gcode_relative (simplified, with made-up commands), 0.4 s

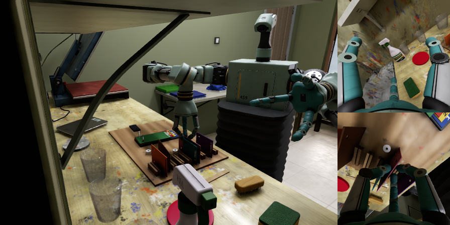R 468 -133 84, 2 5 -100, -94 34 0, 15, tips 0 -16 147, 13 8 146, -13 8 146. L 541 199 287, 91 -40 -8, -41 -90 -16, 142, tips 0 82 147, 71 -41 147, -71 -41 147. Base. Camera 1116 298 445, -74 -59 -32, -62 78 -1

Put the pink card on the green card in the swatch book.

T1 G91 G1 X-0.1 Y-0.7 Z-1.8 A0.0 B0.0 C0.0 S11.2
T1 M100 (thumb) 0.0 4.1 0.5
T1 M100 (index) -3.2 -2.3 -0.1
T1 M100 (middle) 3.2 -2.3 -0.1
T2 G91 G1 X0.0 Y-0.3 Z0.0
